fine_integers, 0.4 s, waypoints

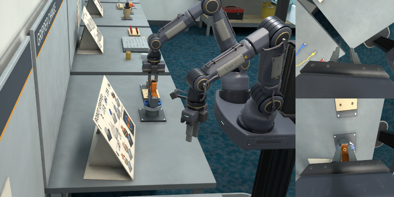R 484 -197 158, 0 0 -100, -100 0 0, 20. L 410 382 205, 0 -1 -100, -68 -74 1, 32. Base. Camera 734 1535 921, -12 -89 -43, -99 11 5
48387,-19748,15837,22152,-22245,17,1954,40953,38162,20465,29198,-11387,20,3249,0,0,0

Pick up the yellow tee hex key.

48261,-20818,18152,22824,-21661,43,3954,40967,38154,20448,29202,-11390,18,3249,-3,7,0
